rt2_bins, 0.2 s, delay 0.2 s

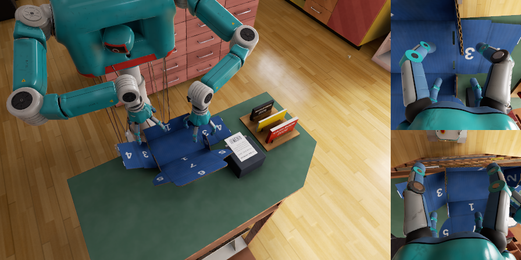R 395 -39 128, -1 15 -99, 69 72 11, 126, tips 0 -73 123, 73 0 123, 0 73 123, -73 0 123. L 448 160 55, 1 0 -100, -73 69 0, 94, tips 0 54 123, 54 0 123, 0 -54 123, -54 0 123. Base. Camera 1003 -132 918, -53 26 -81, 43 90 1

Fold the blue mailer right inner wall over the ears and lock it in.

0 124 139 123 118 126 126 0 128 128 128 128 128 128 128 128 128 128 128 128 128 128 117 128 128 128 65 128 128 128 128 128 128 128 128 128 128 128 128 128 128 128
